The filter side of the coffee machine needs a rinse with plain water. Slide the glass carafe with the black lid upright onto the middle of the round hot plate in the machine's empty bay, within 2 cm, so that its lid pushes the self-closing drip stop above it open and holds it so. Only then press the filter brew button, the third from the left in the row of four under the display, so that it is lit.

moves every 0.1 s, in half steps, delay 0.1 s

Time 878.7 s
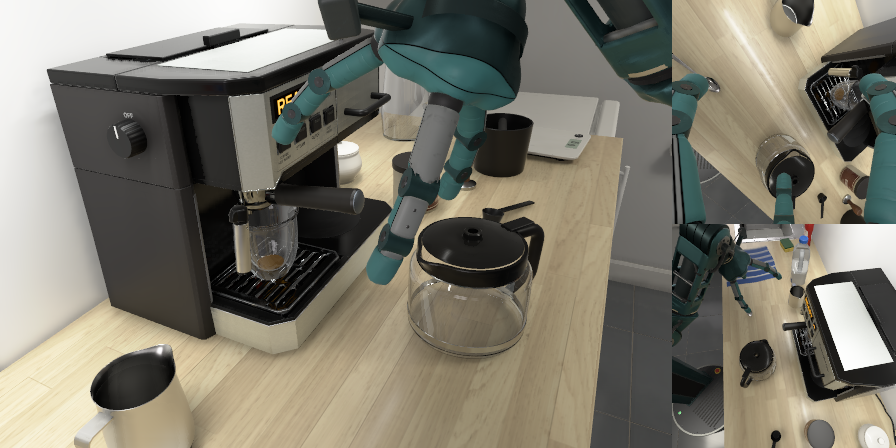C529 R508540335459590515500484599148t500416653i573542653m427542653e581528339

hold
R501502502498502501500
R504504502498504504500
R508508504494506509500
R512512506491510514500
R525520514487514517500
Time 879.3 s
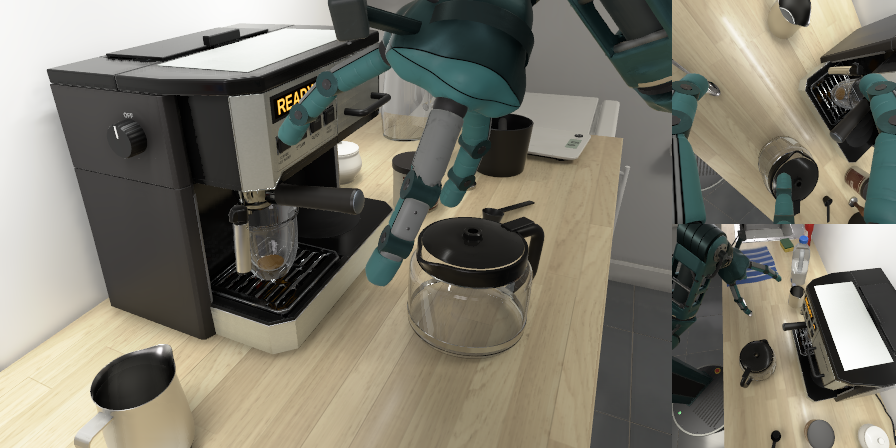C529 R508541336455588514504487599148t500416653i573542653m427542653e583530339

R542526524483516520500
R564530532481514519500
R580532541482510513500
R588532545485510506500
R587532547486510505500
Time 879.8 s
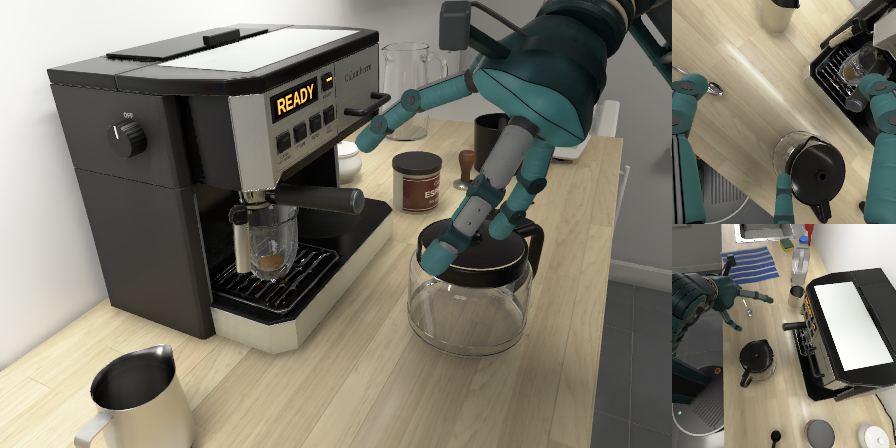C529 R523548344444583506517504598148t500416653i573542653m427542653e605542342

R586530549486512508500
R584530553484516509500
R580536558485516513500
R574542563486514518500
R564552562485512521500
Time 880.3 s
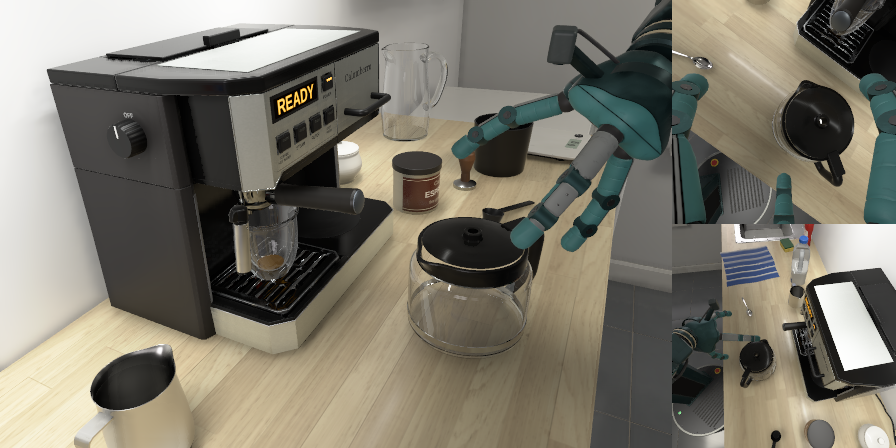C529 R547558360435576502528522593148t500416653i573542653m427542653e633549335

R555562564487508522500
R544566557490506520500
R536562545491506514500
R525550531490504507500
R513534518494502502500
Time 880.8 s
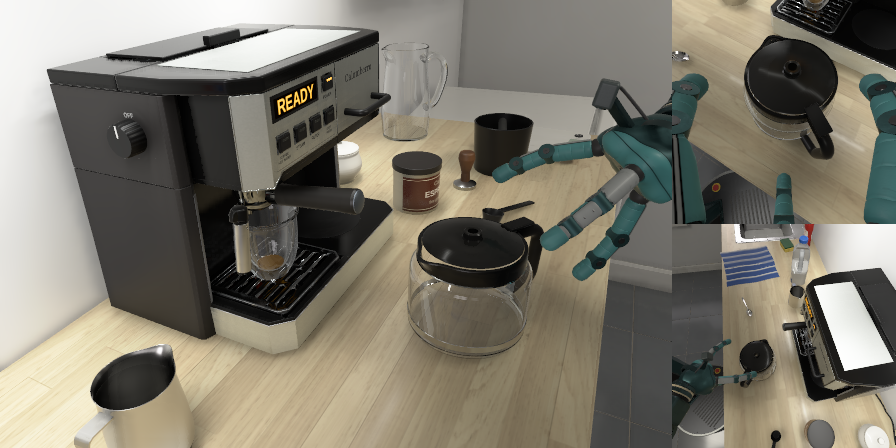C529 R558572372423564499529536589148t500416653i573542653m427542653e637549330

R506518508497502500500
hold
hold
hold
R493506500
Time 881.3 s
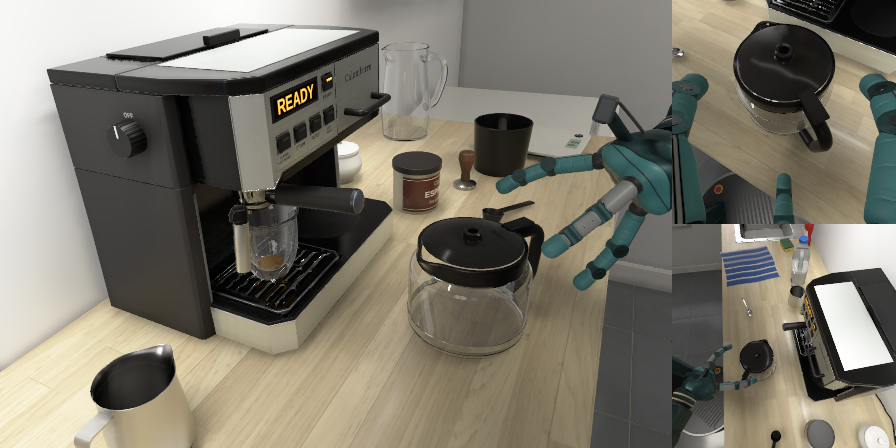C529 R559575374423564498529538588148t500416653i573542653m427542653e637549331

R486514501
R476522501
R467528499
R464530499
R467528499
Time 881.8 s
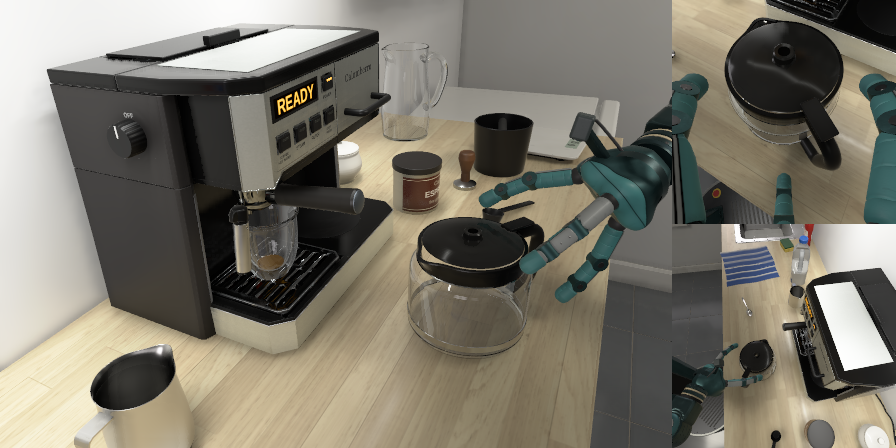C529 R553580374423564498529538588148t500416653i573542653m427542653e636549333

R473522500
R480516500
hold
R497502500
R500500500
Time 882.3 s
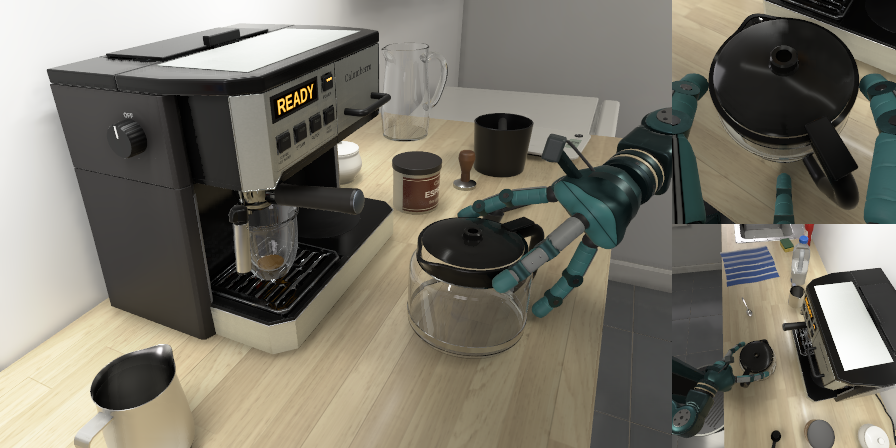C529 R548585373423564498529538588148t500416653i573542653m427542653e634549335

hold
Rt500503500i497498500
Rt500510503i488493503
Rt500510503i480489506
Rt500511502i480489504
Rt500507501i480489503
Ri480489503
Rt500509501i480489502
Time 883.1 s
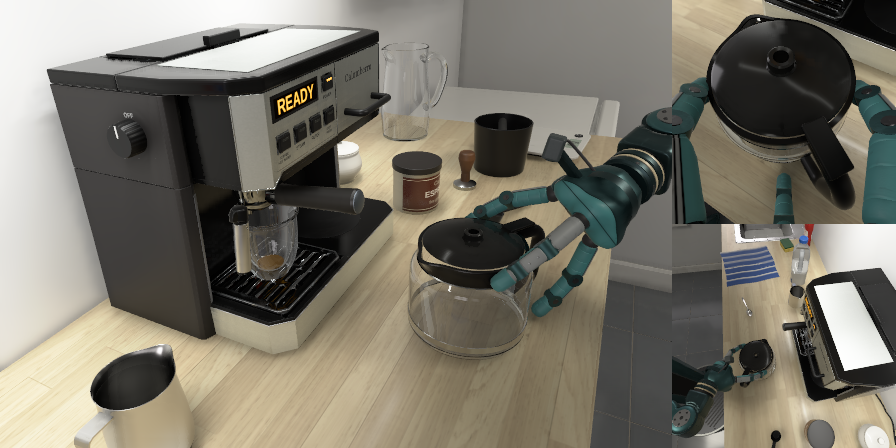C529 R548585373423564498529538588137t500423654i561535656m427542653e634549335

Rt500512502i480489502
Rt500516503
Rt500521504
hold
hold
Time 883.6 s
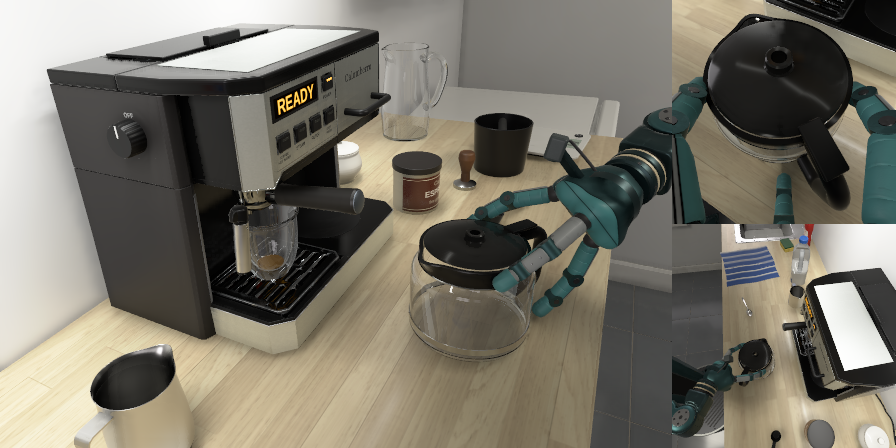C529 R548585373423564498529538588137t500422654i559534656m427542653e634549335

R498490504499502498500
R496476505499504498500
R490454510498508501500
R487438517498512501500
R485434523501518502500
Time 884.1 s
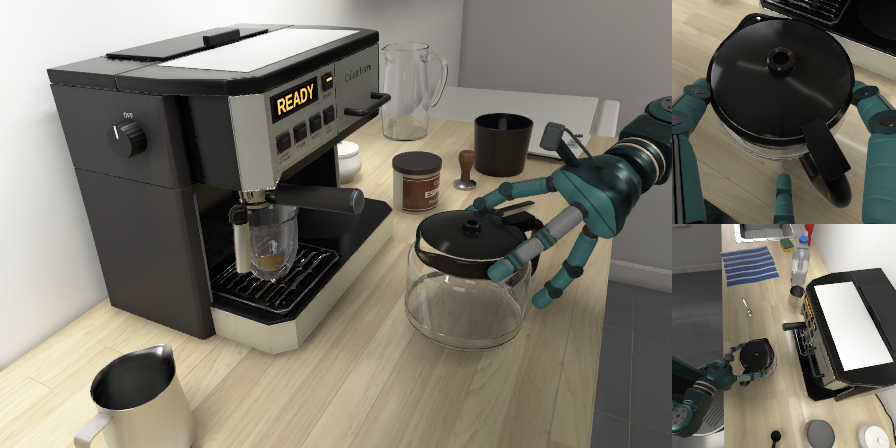C529 R547580374424565500532538587136t500424655i560535656m427542653e634549335

R483442530501522502500
R480458537500524503500
R478474541500524503500
R476488542501526502500
R476494542501526502500
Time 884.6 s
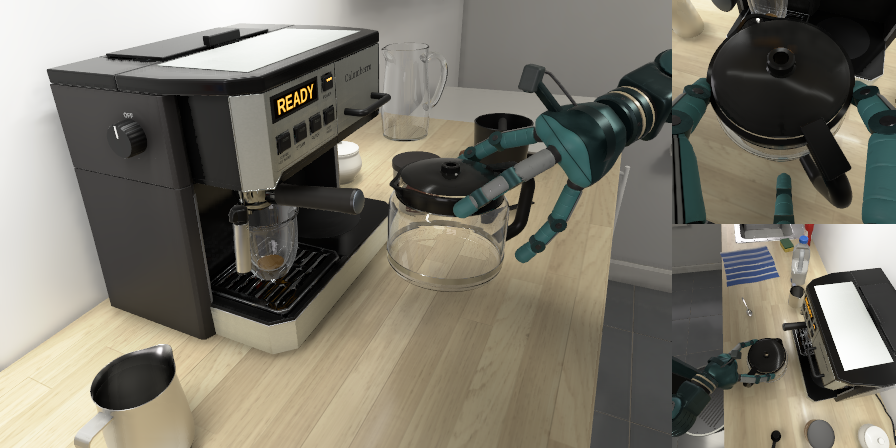C529 R542568383425565515549539578136t500424655i561535656m427542653e633548337

R478496541501524502500
R477494539501524502500
R478494541501524502500
R480494537501524502500
R486496528501518502500
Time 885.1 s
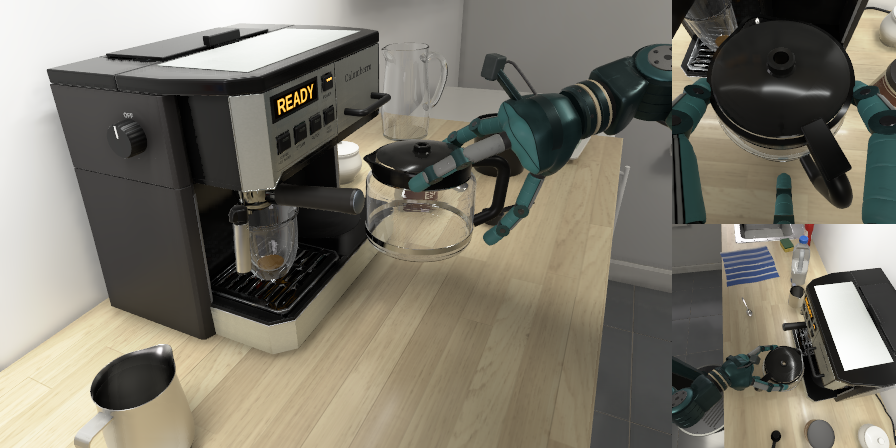C529 R535567395430565532565539565136t500424655i561535656m427542653e630548340

R491494519501512502500
R496496508
hold
hold
hold
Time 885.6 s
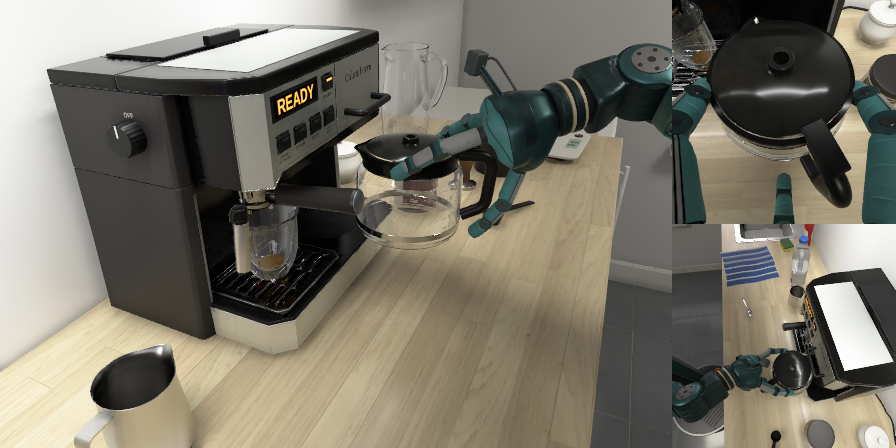C529 R533567400434564538571539558136t500424655i561535656m427542653e628548341

hold
R492500506502500499500
R481502511
R465506521502500499500
R454510529500500497500
R448508531500500497500
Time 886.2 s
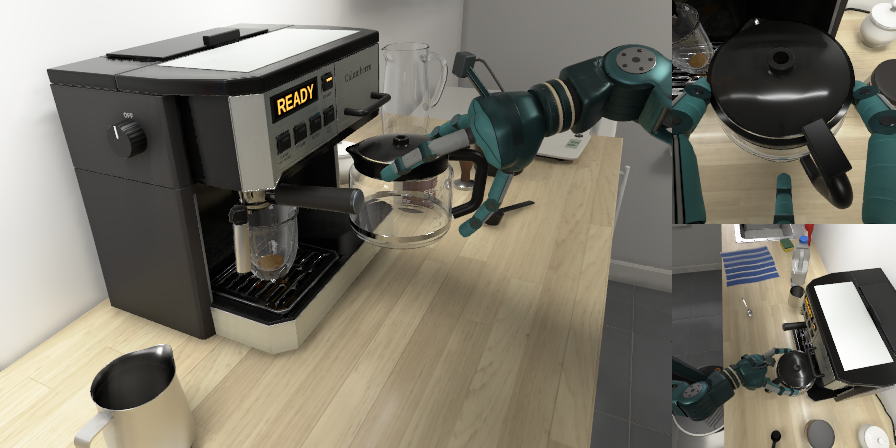C529 R529568402435565539572537559136t500424655i561535656m427542653e625547344

R451506528
R455504523
R461502519
R471500514
R478502511
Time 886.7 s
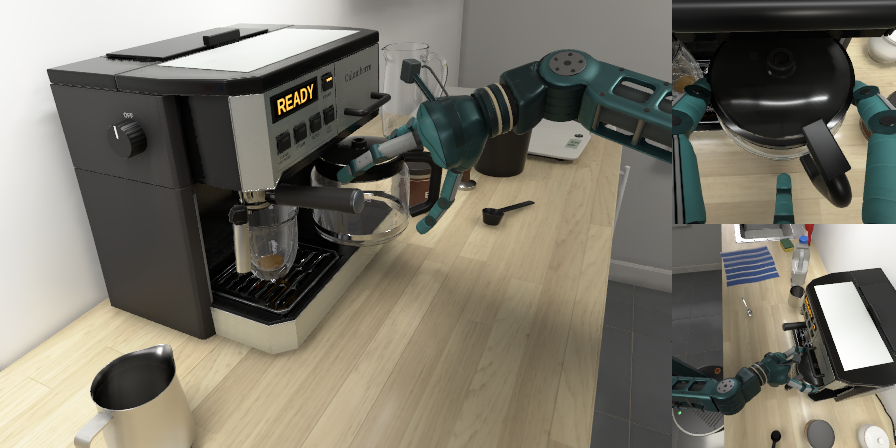C529 R516571410436566539573536559136t500424655i561535656m427542653e614543353

R484502509
R488502507
hold
hold
R502498499
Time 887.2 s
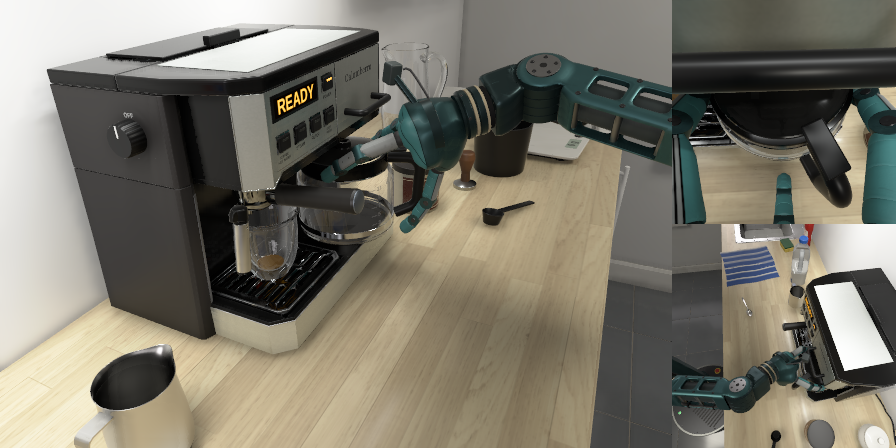C529 R511572412436566539572536559136t500424655i561535656m427542653e610541356

hold
Rt500500501i504502500
Rt500493499i506504499
R502498499502500499500t500495499i507504499
Rt500493498i507504498
R500504500499500498500t500491497i510506497
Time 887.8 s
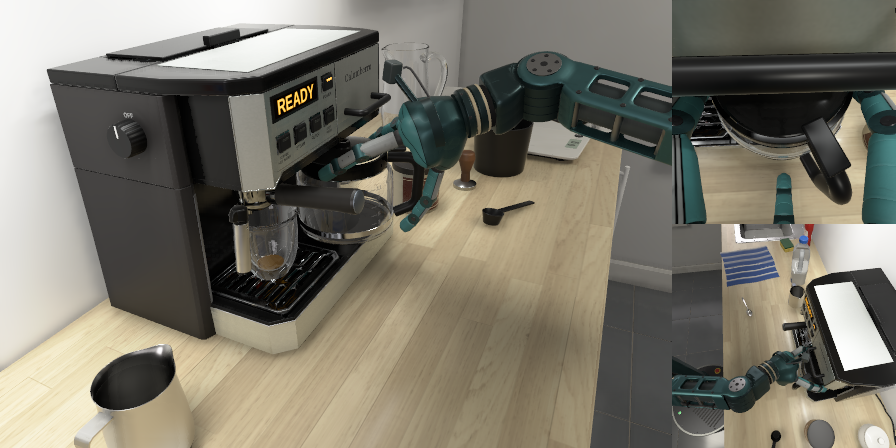C529 R511571412436566539573536559146t500419654i568539655m427542653e610541356

Rt500492497i510506496
hold
hold
Ri501500498
hold
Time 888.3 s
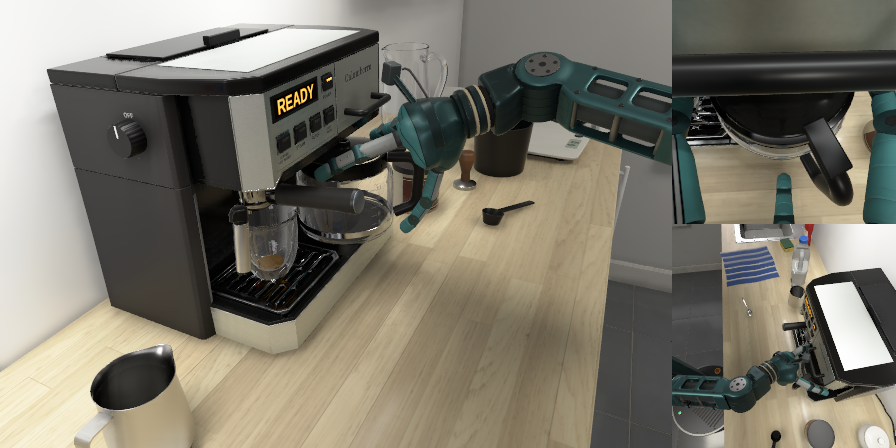C529 R511572412436566539573536559148t500411651i577545652m427542653e610541356

Ri500500499
hold
hold
R504500495500498500500t500507502i494496503m502499501
R508498491t500512504i487493505m509495503
R519496489502496503500t500506502i494496503m503499501
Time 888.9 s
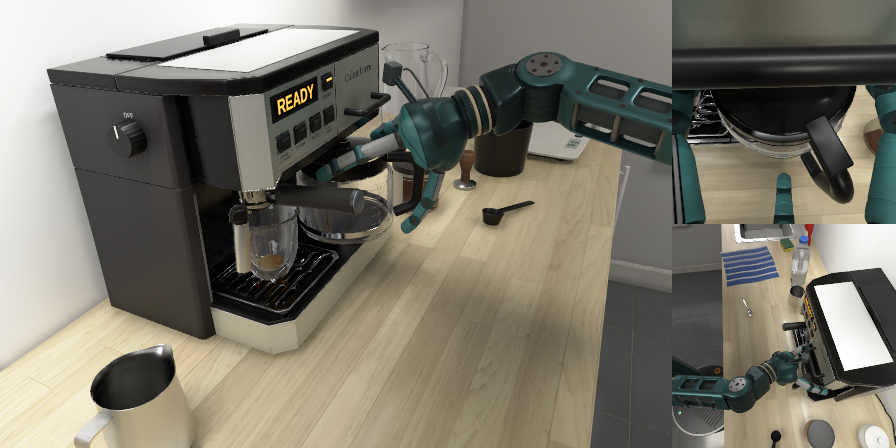C529 R512572412436566538572536559148t500414652i575543652m428542653e610541356

R526496488502494506500t500507502i490494503m508495502
R527496490502492506500t500498499i503502498m496502498
R524498492502492506500t500502500i497498500m502499500
R512500496t500496499i505503498m495503498
Rt500498499
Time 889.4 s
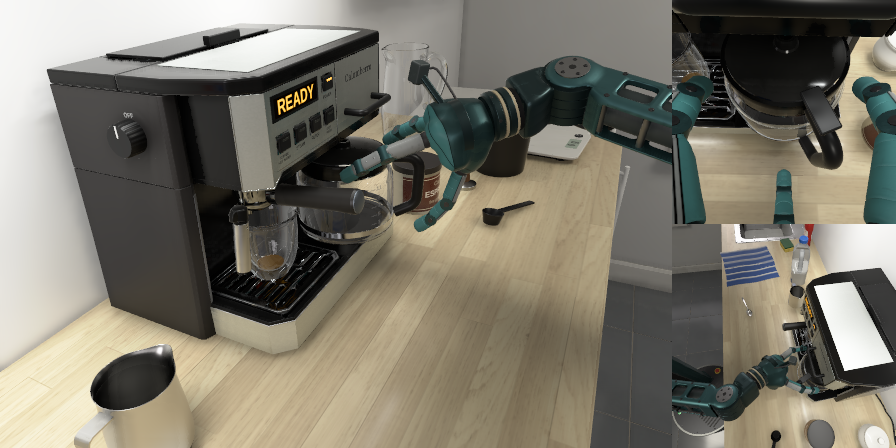C529 R518571409431563535567538564140t500420654i567539654m433539654e616544353

hold
Rm498501499
Rt500504500i499499500m501499500
R504498499502498503500t500510500i494496500m507496500
R509496498503498508500t500512500i491495500m510494500
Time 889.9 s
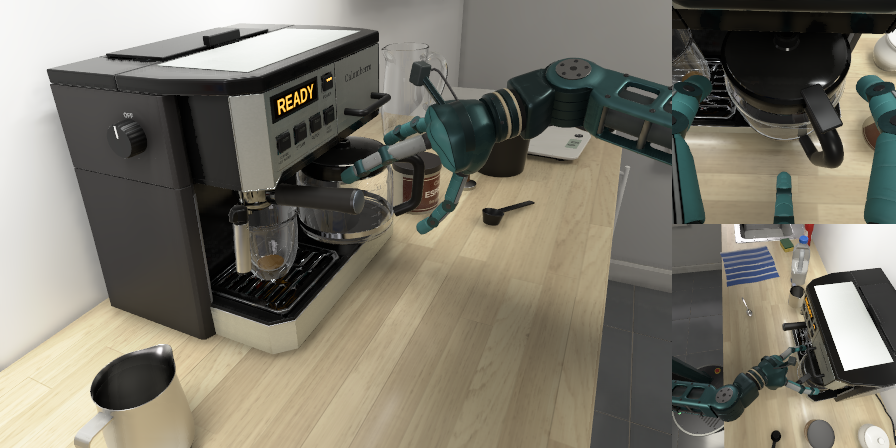C529 R518571409430562535567538564144t500420653i570540653m430540653e616544353

R513498498504496509500t500510499i491495499m509495499
R513502498504496512500t500506499i491495499m509495499
R510504497504498512500t500504500i491495500m510495500
R506504498504498512500t500504500i490494500m511494500
R503504498506500511500t500506500i489494500m511494500
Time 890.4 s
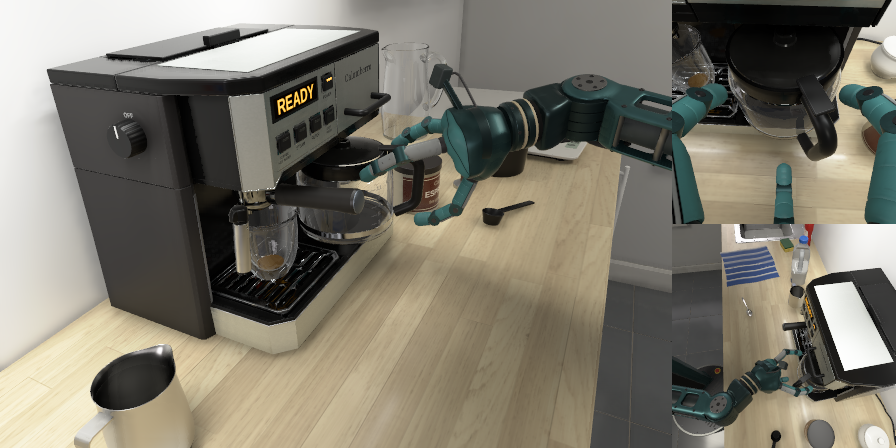C529 R520571408424554536561542567112t500433652i556532653m445532652e619545351

R502504499504500509500t500508500i491495500m504498500
R498504501503500508500t500508500i496498500m504498500
R497502502502500506500t500508500i498499500
R495500504t500499501i495497500m506497500
R494498505t500510500i481489497m519489497
